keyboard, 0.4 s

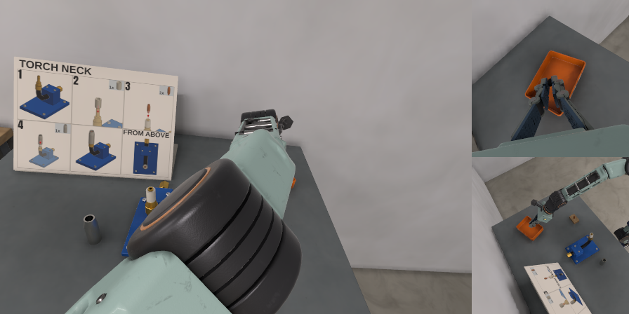R 160 460 615, 27 76 60, 88 6 -47, 8. Camera 544, 9 59 81, 99 -15 0

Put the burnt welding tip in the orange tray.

> d12 f32 w11 e1 x8
